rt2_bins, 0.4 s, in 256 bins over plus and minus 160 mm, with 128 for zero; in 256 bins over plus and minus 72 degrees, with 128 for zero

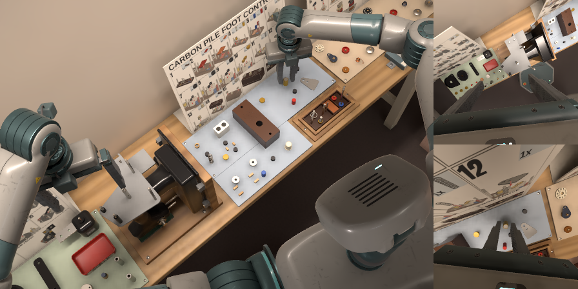R 685 -142 35, 0 0 -100, -17 -99 0, 28. L 361 451 400, 0 0 -100, 0 -100 0, 128. Base. Camera -54 238 1260, 44 -7 -90, -33 -94 -9

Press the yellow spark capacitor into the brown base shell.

0 128 128 126 128 128 128 200 128 128 128 128 128 128 0 128 128 128
